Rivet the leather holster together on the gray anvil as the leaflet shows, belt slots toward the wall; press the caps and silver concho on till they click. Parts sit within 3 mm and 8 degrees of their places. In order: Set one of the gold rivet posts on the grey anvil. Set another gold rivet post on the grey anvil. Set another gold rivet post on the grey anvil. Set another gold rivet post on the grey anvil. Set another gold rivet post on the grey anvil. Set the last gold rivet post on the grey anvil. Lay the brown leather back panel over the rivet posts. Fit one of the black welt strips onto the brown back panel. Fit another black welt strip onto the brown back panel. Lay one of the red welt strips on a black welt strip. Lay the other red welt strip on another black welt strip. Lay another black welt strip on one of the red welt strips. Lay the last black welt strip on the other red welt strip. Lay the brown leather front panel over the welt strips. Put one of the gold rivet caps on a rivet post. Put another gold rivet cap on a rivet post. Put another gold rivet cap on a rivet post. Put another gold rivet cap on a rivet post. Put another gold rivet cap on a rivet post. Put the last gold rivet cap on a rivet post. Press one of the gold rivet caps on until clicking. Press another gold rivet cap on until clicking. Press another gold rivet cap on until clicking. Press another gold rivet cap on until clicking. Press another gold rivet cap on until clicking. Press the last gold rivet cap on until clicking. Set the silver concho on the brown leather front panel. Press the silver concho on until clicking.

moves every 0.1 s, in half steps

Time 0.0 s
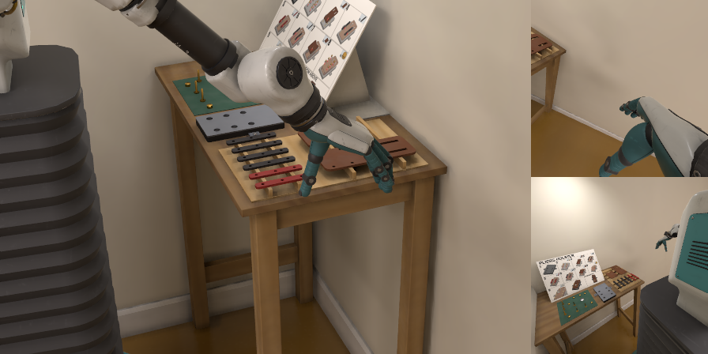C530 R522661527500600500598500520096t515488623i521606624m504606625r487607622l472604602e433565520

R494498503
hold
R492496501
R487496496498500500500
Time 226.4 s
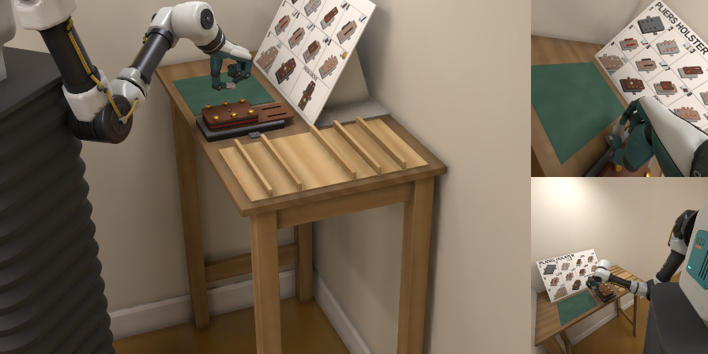C530 R474697702500600501574500567012t518528607i518565608m507545565r490541558l478541552e414675625

R496496421500540500500
R496498421498538500500
R498500429498534500500
R500506441498530498500
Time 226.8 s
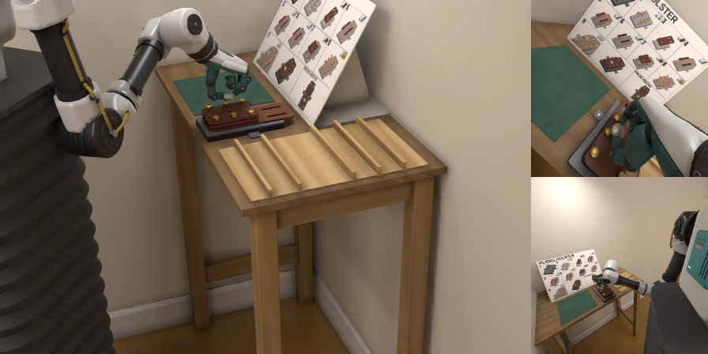C530 R474697687500600501589500546012t518528607i518565608m507545565r490541558l478541552e411677614

R499510462498522498500
R499514480
R499510494500504500500
R498506498
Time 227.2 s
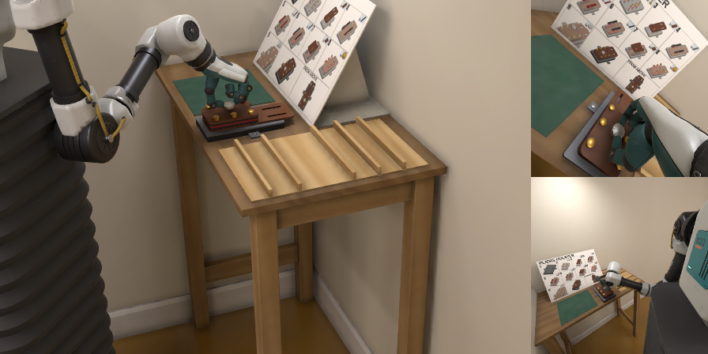C530 R474700683500600500592500539012t518528607i518565608m507545565r490541558l478541552e409678610

R498500500
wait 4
R498498502
hold
hold
hold
R498500502
R498504502
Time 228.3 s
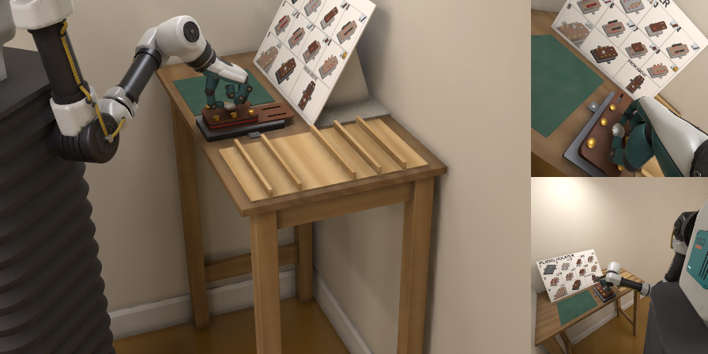C530 R474701683500600500592500539012t518528607i518565608m507545565r490541558l478541552e409678610

R498506500
R496506499
R498504500
R498500500
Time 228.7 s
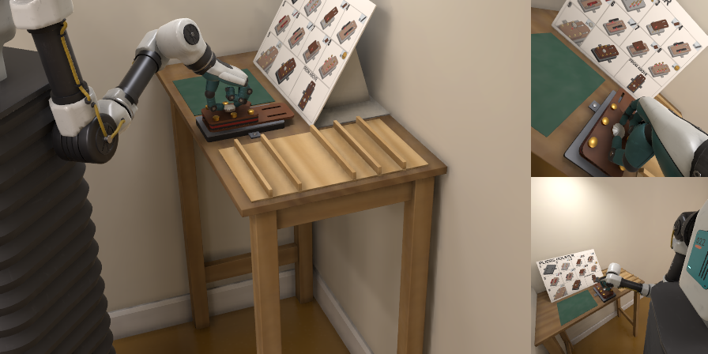C530 R474702683500600500592500539012t518528607i518565608m507545565r490541558l478541552e408678610

hold
hold
R498498502t499502499i500496499r500501499
Rt500501500i500499500r500501500
